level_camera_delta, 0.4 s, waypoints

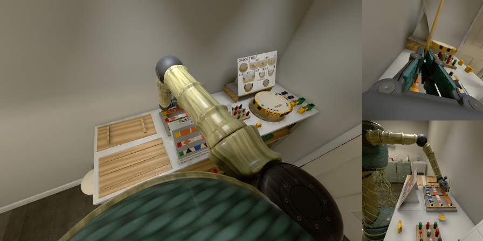R 88 692 827, 93 0 38, 38 0 -93, 7. Base. Head -27 50. Camera 822, 0 76 65, 100 0 0

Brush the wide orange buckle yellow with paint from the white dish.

R497500508499501500493 B500500500
